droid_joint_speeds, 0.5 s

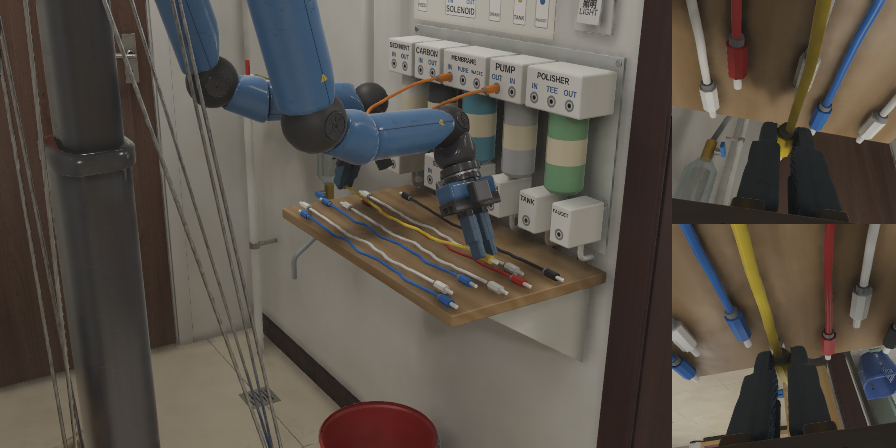R joints -14 9 76 -29 -93 106, 473 -229 57, 0 -50 -87, 100 -1 1, 13. L joints -11 8 77 -29 -91 101, 478 252 58, 1 50 -87, -100 1 0, 13. Torso joints 805. Base. Camera -399 -1253 590, 46 82 -34, 87 -50 -2

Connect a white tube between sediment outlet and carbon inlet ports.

[0.10, -0.29, 0.18, -0.01, 0.14, -0.03, 1.00, -0.22, -0.22, 0.10, 0.04, 0.01, 0.24, 1.00, 0.000, 0.000, 0.000, 0.000]
